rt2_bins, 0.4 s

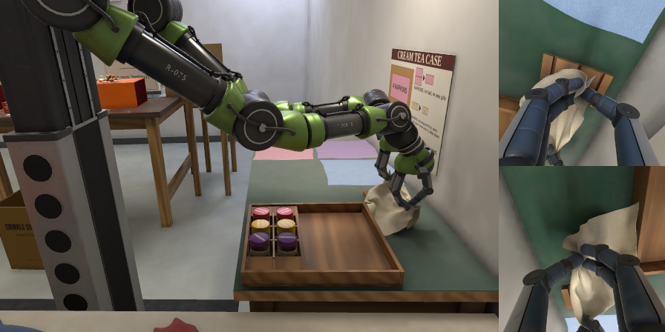R 738 20 65, 0 -1 -100, -100 4 0, 0, tips 0 -6 142, 12 7 144, -12 6 144. L 750 190 66, 0 0 -100, 97 23 0, 0, tips 0 4 141, 12 -6 144, -12 -7 145. Base. Camera 390 -791 487, -7 93 -35, 100 5 -5

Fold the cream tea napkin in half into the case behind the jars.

0 128 128 131 128 128 128 255 128 128 128 128 128 128 128 128 128 127 128 131 128 128 128 255 128 128 128 128 128 128 128 128 128 128 128 128
